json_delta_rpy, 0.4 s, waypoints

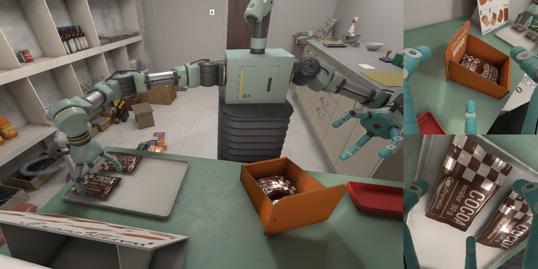R 455 -604 45, -1 0 -100, -98 22 0, 125, tips 0 -71 146, 61 35 147, -61 35 147. L 487 185 205, 46 -82 -34, -55 -56 62, 119, tips 0 68 147, 59 -34 147, -58 -34 147. Base. Camera 910 -205 527, -82 -5 -56, -4 100 -3

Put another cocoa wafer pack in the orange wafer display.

{"right": {"position": {"x": -0.9, "y": 0.1, "z": -26.1}, "rotation": {"roll": 0.0, "pitch": 0.0, "yaw": -0.4}, "thumb": {"thumb_x": 0.0, "thumb_y": 0.9, "thumb_z": -0.3}, "index": {"index_x": 0.0, "index_y": -0.1, "index_z": 0.1}, "middle": {"middle_x": 0.9, "middle_y": -0.7, "middle_z": -0.3}}, "left": {"position": {"x": 0.0, "y": -0.3, "z": 0.1}, "thumb": {"thumb_x": 0.0, "thumb_y": 0.3, "thumb_z": -0.6}, "index": {"index_x": -0.5, "index_y": 0.2, "index_z": -0.2}, "middle": {"middle_x": 0.5, "middle_y": -0.1, "middle_z": 0.5}}, "base": {"forward": 0.8, "left": -0.4, "turn_left": 0.0}}
